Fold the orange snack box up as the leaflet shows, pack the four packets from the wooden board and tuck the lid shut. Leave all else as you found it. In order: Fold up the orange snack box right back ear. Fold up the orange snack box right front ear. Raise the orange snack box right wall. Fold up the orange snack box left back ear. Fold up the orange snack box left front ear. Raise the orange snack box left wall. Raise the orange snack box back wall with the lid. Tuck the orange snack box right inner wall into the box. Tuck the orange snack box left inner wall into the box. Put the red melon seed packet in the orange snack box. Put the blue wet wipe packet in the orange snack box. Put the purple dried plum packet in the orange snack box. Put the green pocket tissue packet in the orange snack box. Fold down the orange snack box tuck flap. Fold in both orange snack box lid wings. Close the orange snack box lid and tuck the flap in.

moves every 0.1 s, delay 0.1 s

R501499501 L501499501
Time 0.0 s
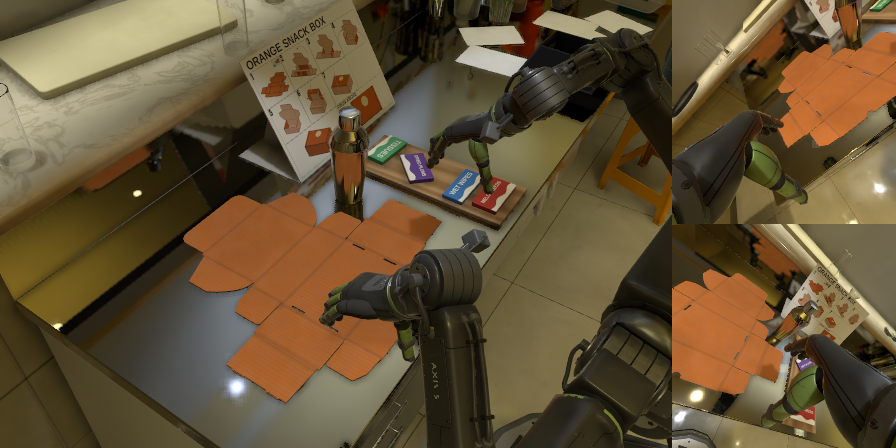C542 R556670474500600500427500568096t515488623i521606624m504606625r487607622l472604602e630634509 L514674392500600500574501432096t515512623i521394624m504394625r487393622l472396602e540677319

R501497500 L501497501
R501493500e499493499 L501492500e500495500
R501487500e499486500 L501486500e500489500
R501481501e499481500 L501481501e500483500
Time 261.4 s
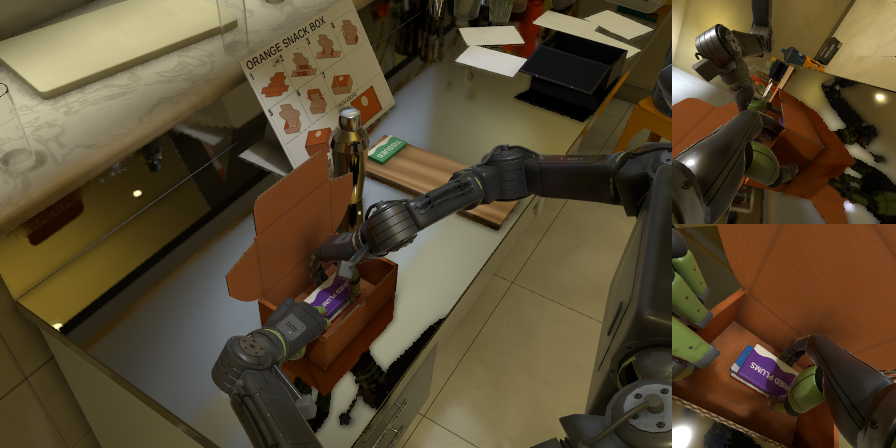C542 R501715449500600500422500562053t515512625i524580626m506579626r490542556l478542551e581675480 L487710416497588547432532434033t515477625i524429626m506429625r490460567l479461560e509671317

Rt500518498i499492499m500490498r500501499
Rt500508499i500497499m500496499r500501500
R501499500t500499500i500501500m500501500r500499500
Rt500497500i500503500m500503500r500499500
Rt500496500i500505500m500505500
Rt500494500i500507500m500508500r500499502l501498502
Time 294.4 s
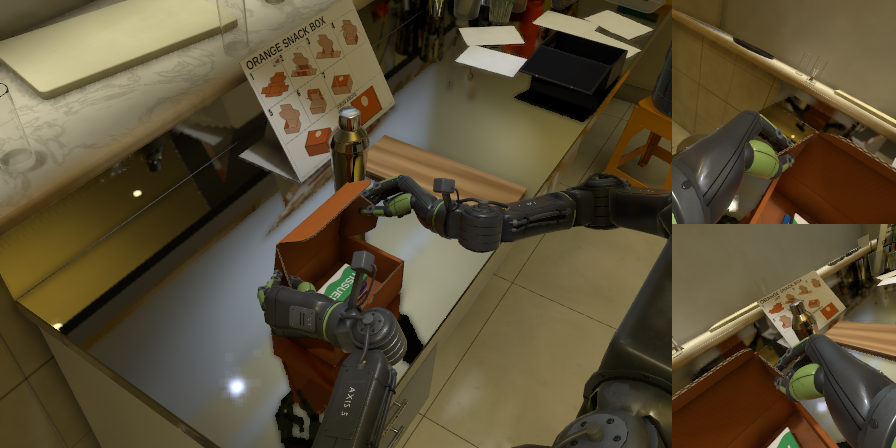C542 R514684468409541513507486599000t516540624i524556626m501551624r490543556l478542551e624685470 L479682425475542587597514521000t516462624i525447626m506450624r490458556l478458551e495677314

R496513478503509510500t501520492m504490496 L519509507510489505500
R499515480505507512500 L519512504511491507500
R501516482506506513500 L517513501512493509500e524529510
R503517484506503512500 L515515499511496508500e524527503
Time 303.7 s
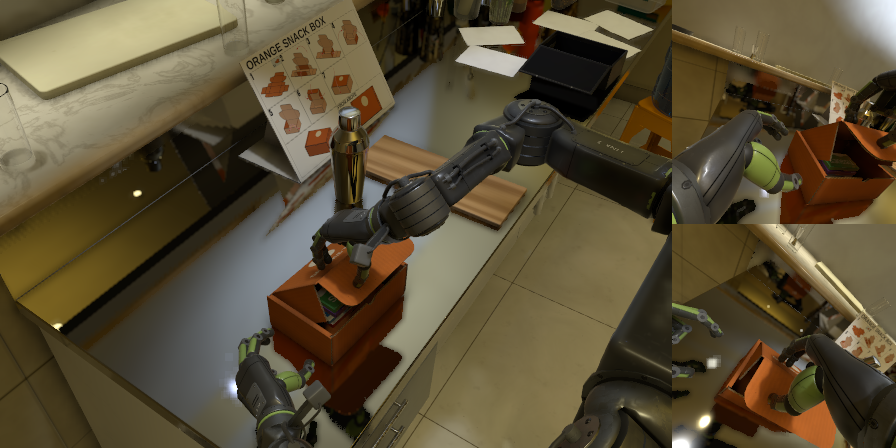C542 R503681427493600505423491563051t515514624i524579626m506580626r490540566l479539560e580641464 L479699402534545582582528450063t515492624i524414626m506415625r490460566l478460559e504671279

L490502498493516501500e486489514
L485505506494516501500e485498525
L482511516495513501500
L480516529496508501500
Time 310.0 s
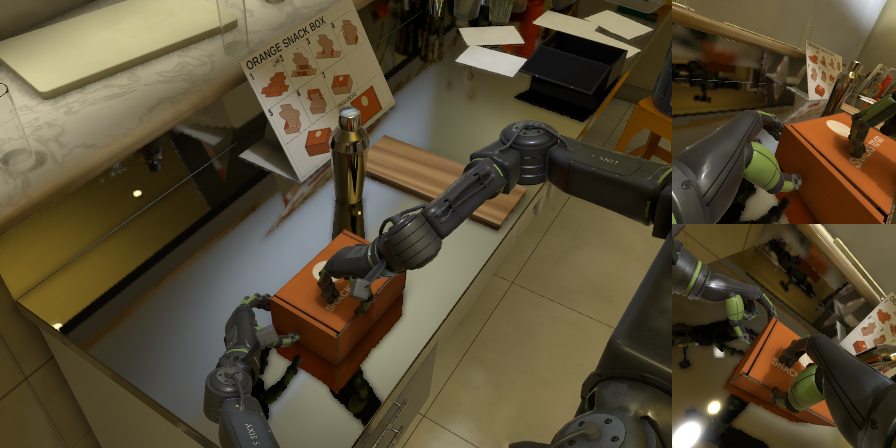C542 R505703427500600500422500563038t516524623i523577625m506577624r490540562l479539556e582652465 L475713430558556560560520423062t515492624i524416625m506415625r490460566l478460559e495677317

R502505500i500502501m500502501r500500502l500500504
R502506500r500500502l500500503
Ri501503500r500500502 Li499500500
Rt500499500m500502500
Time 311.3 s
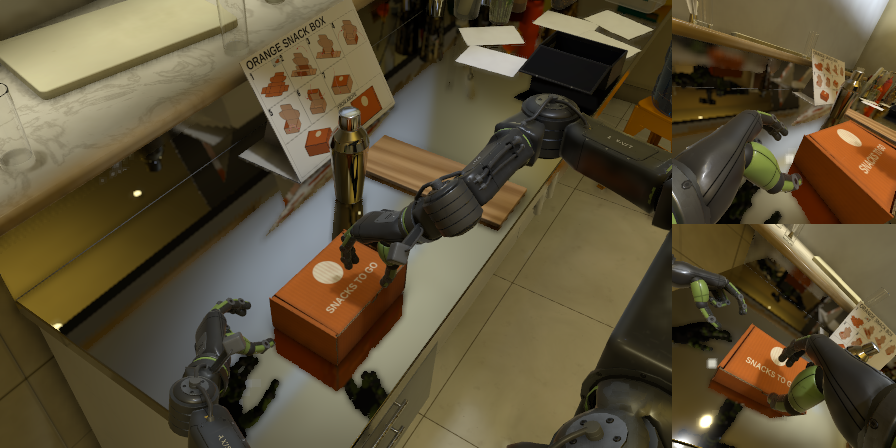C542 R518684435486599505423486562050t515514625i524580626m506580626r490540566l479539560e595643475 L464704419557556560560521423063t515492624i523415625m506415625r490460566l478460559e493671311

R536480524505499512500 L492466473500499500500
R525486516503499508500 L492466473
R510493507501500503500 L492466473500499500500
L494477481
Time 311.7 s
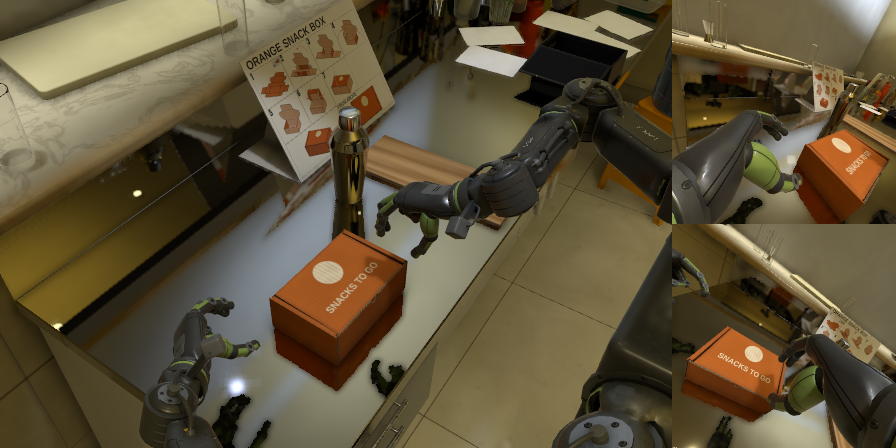C542 R528678442474596509425474561050t515514625i524579626m506580626r490540566l479539560e609642481 L460689407556556561562521424063t515492624i523415625m506415625r490460566l478460559e492663299

L498490492
hold
hold
L502499501
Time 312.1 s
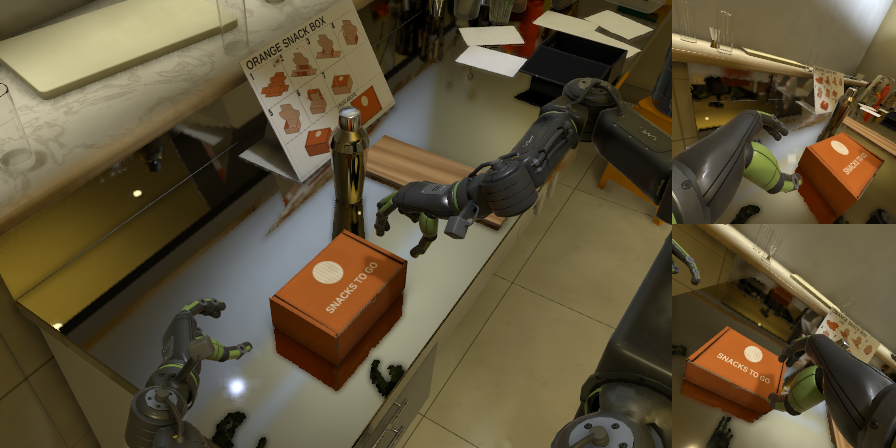C542 R527679442474596509425474561050t515514625i524579626m506580626r490540566l479539560e609642481 L459687405556556561562520424063t515492624i523415625m506415625r490460566l478460559e492662297

hold
hold
L502499501
hold
hold
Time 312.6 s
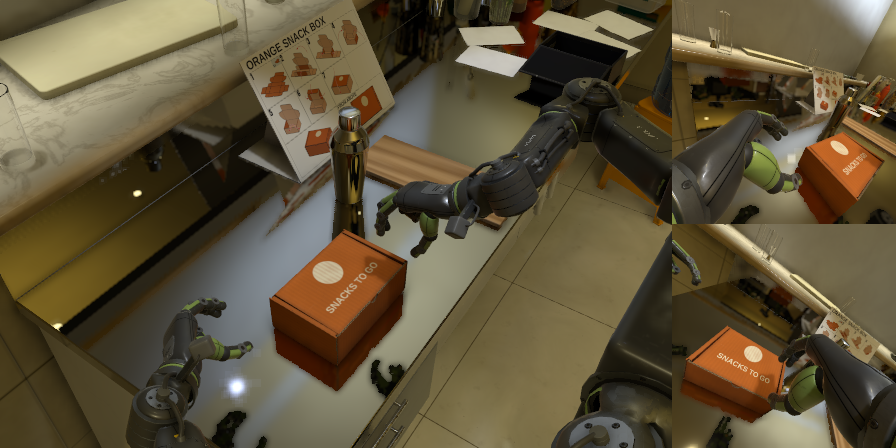C542 R527678442474596510425474561050t515514625i524579626m506580626r490540566l479539560e609642481 L459687405556556561561521424063t515492624i523415625m506415625r490460566l478460559e492662298

L501499500
hold
hold
hold
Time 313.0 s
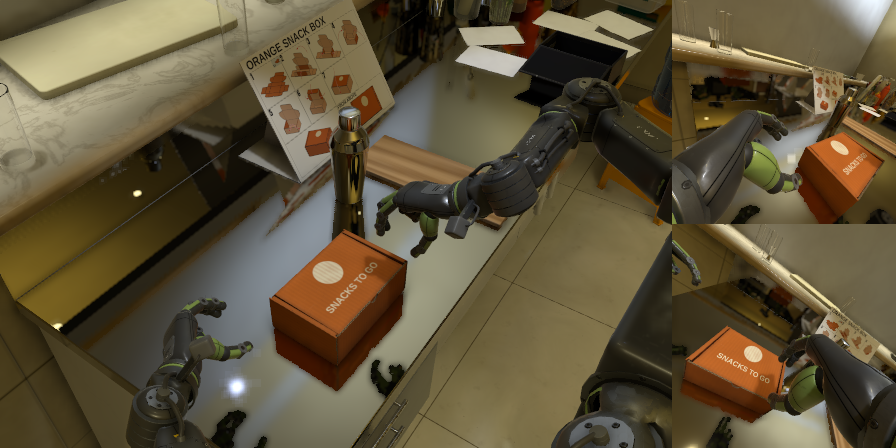C542 R528678442474596510425474561050t515514625i524579626m506580626r490540566l479539560e609642481 L459687405556556561561521424063t515492624i523415625m506415625r490460566l478460559e492662298

hold
hold
hold
hold
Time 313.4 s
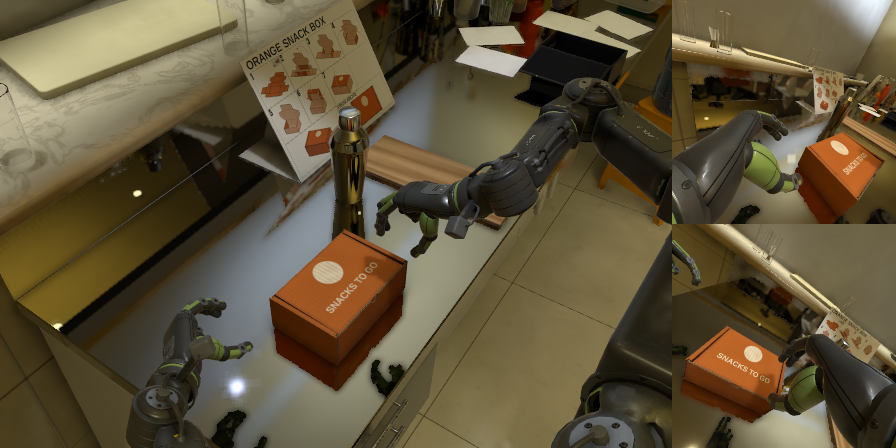C542 R527678442474596510425474561050t515514625i524579626m506580626r490540566l479539560e609642481 L459687405556556561561521424063t515492624i523415625m506415625r490460566l478460559e492662298

done
